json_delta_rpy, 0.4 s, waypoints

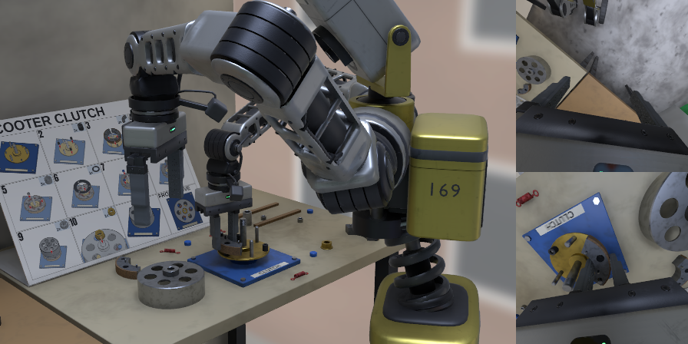R 374 -195 61, 1 -1 -100, 66 75 0, 28. L 319 248 297, 0 0 -100, 0 100 0, 110. Base. Camera -76 1138 618, 26 -92 -28, -96 -27 -1

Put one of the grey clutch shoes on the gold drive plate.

{"right": {"position": {"x": 0.0, "y": 0.0, "z": -8.7}, "rotation": {"roll": 0.0, "pitch": -0.1, "yaw": 0.1}, "grip": 0.00}, "left": {"position": {"x": 0.0, "y": -0.1, "z": 0.0}}, "base": {"forward": -0.2, "left": 0.0, "turn_left": 0.0}}
